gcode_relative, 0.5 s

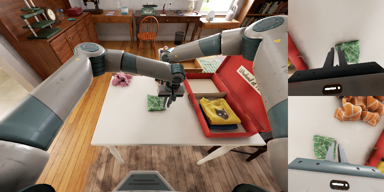R 641 -131 46, -10 0 -99, 0 -100 0, 16. L 540 -138 47, 10 0 -99, 0 100 0, 16. Base. Head 0 48. Camera 135 -1 586, 67 0 -75, 0 -100 0

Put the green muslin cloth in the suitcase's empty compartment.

T1 G91 G1 X0.1 Y2.3 Z0.9
T2 G91 G1 X-0.1 Y2.2 Z-0.1
